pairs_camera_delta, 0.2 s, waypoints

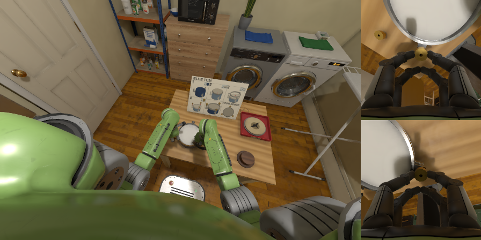R 131 163 787, 0 51 86, 86 44 -26, 21, tips 18 -18 147, 18 19 146, -18 5 142, -18 -7 143. L -50 113 817, 0 51 86, 42 78 -46, 20, tips 19 18 146, 18 -18 146, -18 -6 142, -18 6 143. Base. Camera 1632, 0 -51 -86

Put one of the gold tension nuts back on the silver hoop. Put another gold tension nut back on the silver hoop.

R: position x=-5 y=-5 z=+4 rotation rx=+0.0 ry=+14.5 rz=+24.9 grip=-15 thumb thumb_x=+0 thumb_y=+11 thumb_z=-4 index index_x=+0 index_y=-17 index_z=-6 middle middle_x=+0 middle_y=-4 middle_z=-2 ring ring_x=+0 ring_y=+5 ring_z=-2 | L: position x=-1 y=-7 z=+5 rotation rx=-0.1 ry=+14.4 rz=+25.3 grip=-15 thumb thumb_x=+0 thumb_y=-14 thumb_z=-5 index index_x=+0 index_y=+20 index_z=-8 middle middle_x=+0 middle_y=+7 middle_z=-3 ring ring_x=+0 ring_y=-7 ring_z=-3 | base forward=+0 left=+0 turn_left=+0.0
